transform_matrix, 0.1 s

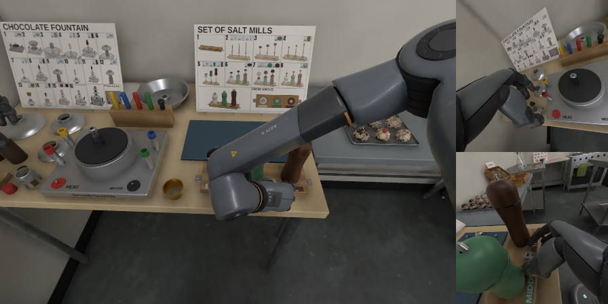R 446 -124 900, 68 -7 -73, -22 -97 -11, 25, tips 16 18 124, 26 75 125, 6 44 75, -13 40 67. L 444 444 1106, 0 1 -100, -89 -46 0, 56, tips 17 -10 124, 27 -83 125, 6 -83 124, -13 -40 66. Base. Head 0 49. Camera 129 0 1394, 66 0 -75, 0 -100 0
right matrix: 0.700 -0.217 0.680 0.446 -0.236 -0.970 -0.066 -0.124 0.674 -0.114 -0.730 0.900; gripper: 0.025; thumb: 0.016 0.018 0.124; index: 0.026 0.075 0.125; middle: 0.006 0.044 0.075; ring: -0.013 0.040 0.067
left matrix: 0.459 -0.888 -0.001 0.444 -0.888 -0.459 0.011 0.444 -0.010 -0.004 -1.000 1.106; gripper: 0.056; thumb: 0.017 -0.010 0.124; index: 0.027 -0.083 0.125; middle: 0.006 -0.083 0.124; ring: -0.013 -0.040 0.066
base: 0.000 0.000 0.000
head: 0.000 0.849

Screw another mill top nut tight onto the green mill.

right matrix: 0.700 -0.215 0.681 0.446 -0.235 -0.970 -0.065 -0.123 0.674 -0.115 -0.730 0.892; index: 0.026 0.074 0.125
left matrix: 0.459 -0.888 -0.001 0.444 -0.888 -0.459 0.010 0.444 -0.010 -0.004 -1.000 1.106; index: 0.027 -0.082 0.125
